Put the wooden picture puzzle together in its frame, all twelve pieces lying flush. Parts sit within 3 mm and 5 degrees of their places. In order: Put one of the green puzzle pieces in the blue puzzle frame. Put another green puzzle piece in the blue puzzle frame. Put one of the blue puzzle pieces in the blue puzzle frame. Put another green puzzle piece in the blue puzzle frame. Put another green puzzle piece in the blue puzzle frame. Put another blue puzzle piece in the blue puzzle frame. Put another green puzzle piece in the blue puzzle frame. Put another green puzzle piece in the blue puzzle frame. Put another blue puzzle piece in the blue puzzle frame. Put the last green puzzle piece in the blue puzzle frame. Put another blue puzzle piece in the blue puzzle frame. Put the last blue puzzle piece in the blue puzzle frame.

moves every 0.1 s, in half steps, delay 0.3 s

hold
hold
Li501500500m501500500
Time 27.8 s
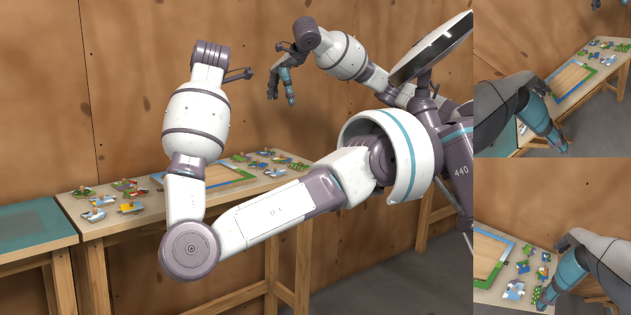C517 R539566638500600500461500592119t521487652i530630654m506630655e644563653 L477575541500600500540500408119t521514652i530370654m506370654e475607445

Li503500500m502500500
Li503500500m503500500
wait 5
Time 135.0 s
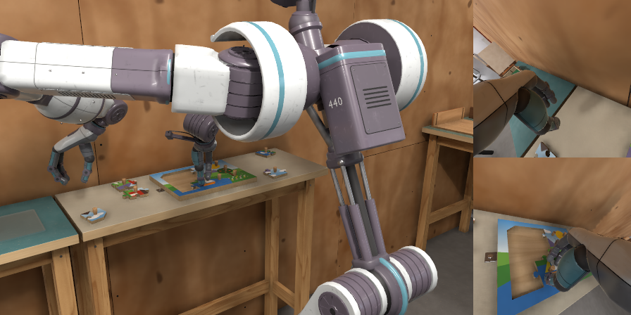C517 R471624596498600506511494599027t521535652i534582654m509584654e544533640 L376610564496600499599504515034t521469653i533415654m509415654e382517463

Rt500496501
Rt500498501
Rt500500501
Rt500501501
Rt500502501
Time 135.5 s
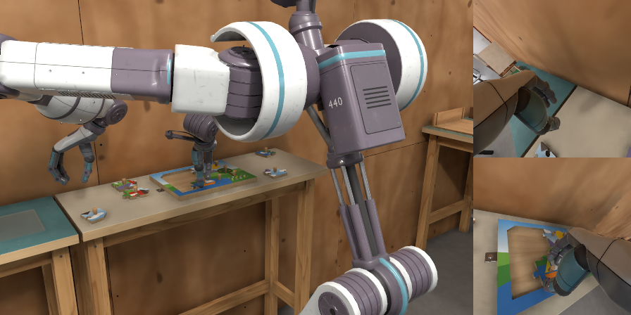C517 R471624596498600506511494599040t522524653i534584654m509585654e544533640 L376610564496600499599504515034t521469653i533415654m509415654e382517463

Rt500502501
Rt500503501
Rt500504501
hold
Rt500505500
hold
Rt500505499
Rt500506499
Rt500506499
R501500503t500506499
R501492503
R502476501t500502499e500480500
R502462501t500499500e502466501 L503500502
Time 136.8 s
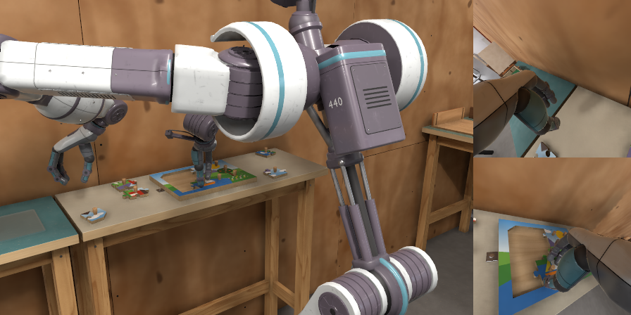C517 R471624596498600505511495599036t521529654i534584654m509585654e544533640 L376610564496600499599504515034t521469653i533415654m509415654e382517463

R506452509t500498500e506444502 L515500520
R514456522e515430503 L531504543
R532472556498502499500e552440516 L552502573500498500500
R553492586498506499500t500499500e589468529 L569506595
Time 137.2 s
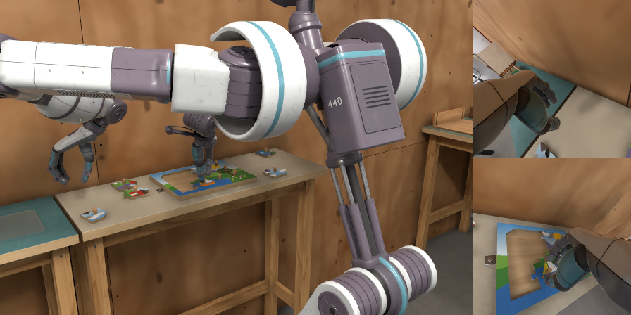C517 R471619597498600506511494599031t522533653i534584654m509585654e544529640 L376610564496600499599504515034t521469653i533415654m509415654e382517463

R565502607498506499500e613482533 L577506605
R568500611498506499500e616484528 L577504605
R567498608498506499500e616484521 L570506593
R567500605500506500500e620496516 L558512578
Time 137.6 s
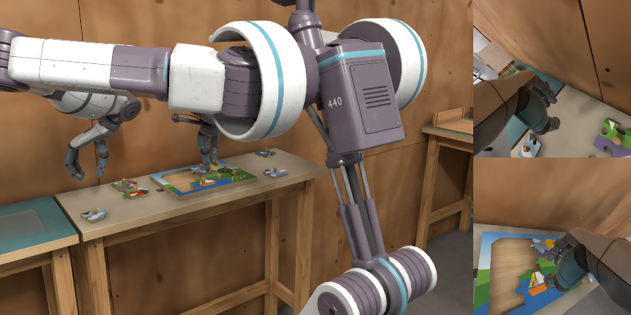C517 R477613607499600506513494599033t521531653i534584654m509585654e555518644 L386611578496600500599504516034t521469653i533415654m509415654e383516481

R564496608500506500500e621504509 L536522551
R567502608500506500500e616506503 L516538523
R567502608500506500500e608502498 L504530505
R565498607500506500500e599496492
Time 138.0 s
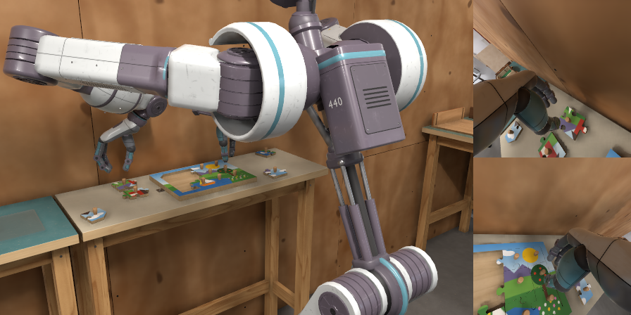C517 R491613627500600505516495599033t521531653i534584654m509585654e580515648 L400612596496600499599504516034t521469653i533415654m509415654e387517505

R567500605500506500500e592498489
R567498608502506501500e584496487
R567502608500506500500e575502485
R564500608500506500500e571502485 L499500502
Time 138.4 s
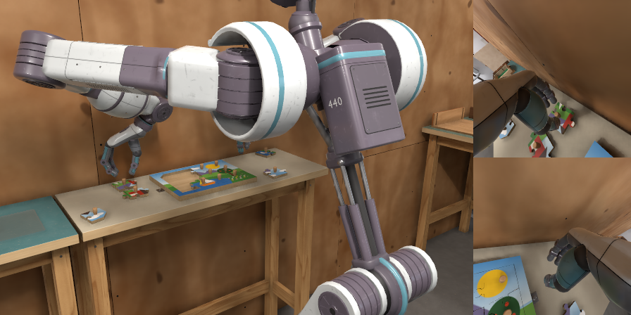C517 R507614653501600504521496598033t521531653i534584654m509585654e603516648 L403618601496600499599504516034t521469653i533415654m509415654e389520510

R562502602500506500500e558504486
R556510586e547508488
R532520556502502501500e521512495
R513536523502502501500e499516502
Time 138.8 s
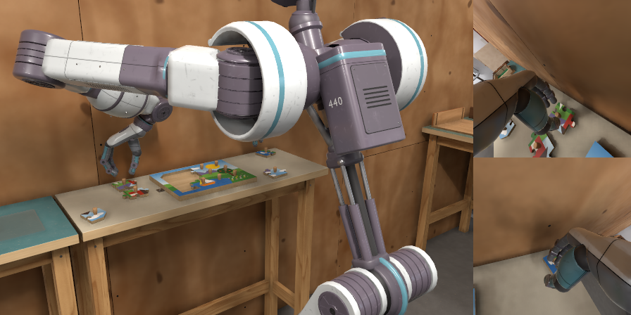C517 R519613673501600503525497597033t521531653i534584654m509585654e620515645 L403617601496600500599504516034t521469653i533415654m509415654e389519510

R502530504
hold
R498500499
L501500498
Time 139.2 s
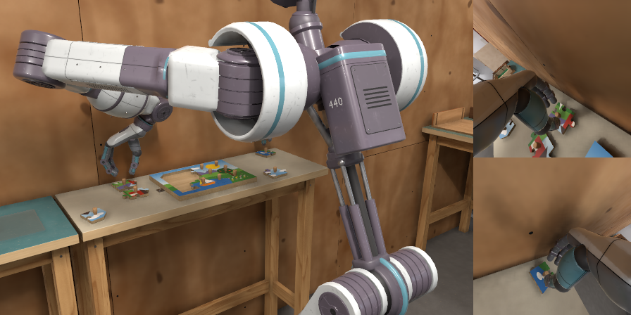C517 R529618689501600502527498596033t521531653i534584654m509585654e625518644 L403618601496600500599504516034t521469653i533415654m509415654e389520510

hold
hold
L501518498t500497500i500502500m500503500
L502532497t500496500i500503500m500505500
